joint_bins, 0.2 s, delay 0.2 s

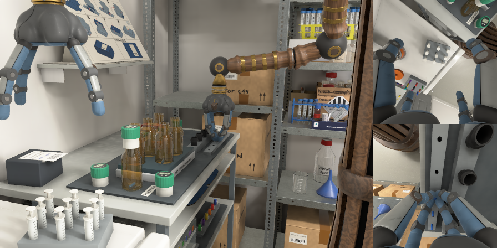R joints 94 35 -115 98 31 -82 52, 487 -357 41, 0 0 -100, 86 -51 0, 5, tips 0 -11 180, 12 0 181, 0 13 180, -13 0 180. L joints 94 58 -102 121 57 -97 118, 476 451 291, 0 0 -100, -1 -100 0, 195, tips 0 110 179, 110 0 179, 0 -110 179, -110 0 179. Torso joints 673. Base. Camera -71 910 398, 48 -85 -22, -87 -49 1

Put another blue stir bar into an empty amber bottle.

129 130 129 138 129 119 131 0 128 130 126 124 128 125 128 124 125 132 128 126 128 128 128 128 128 128 128 255 128 128 128 128 128 128 128 128 128 128 128 128 128 128 128 128
